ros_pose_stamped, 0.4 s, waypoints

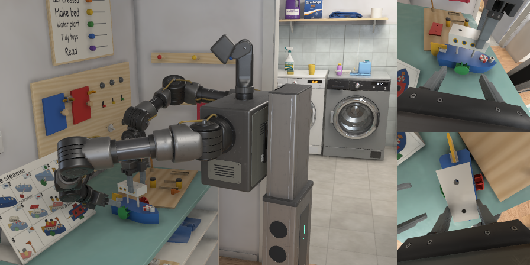R 484 66 129, 0 0 -100, -14 -99 0, 55. L 529 181 103, -13 -84 -53, -99 15 0, 76. Base. Camera -526 1385 792, 46 -85 -26, -88 -48 -2
right_pose: {position: {x: 0.4844, y: 0.0664, z: 0.1294}, orientation: {x: 0.997, y: -0.071, z: -0.002, w: 0.001}}
right_gripper: {position: 0.0554}
left_pose: {position: {x: 0.5293, y: 0.1810, z: 0.1029}, orientation: {x: 0.571, y: -0.664, z: 0.313, w: 0.367}}
left_gripper: {position: 0.0763}
base: {forward: 0.0000, left: 0.0000, turn_left: 0.000}

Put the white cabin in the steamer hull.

right_pose: {position: {x: 0.4848, y: 0.0663, z: 0.1217}, orientation: {x: 0.997, y: -0.071, z: -0.001, w: 0.001}}
right_gripper: {position: 0.0458}
left_pose: {position: {x: 0.5291, y: 0.1807, z: 0.1027}, orientation: {x: 0.571, y: -0.664, z: 0.313, w: 0.367}}
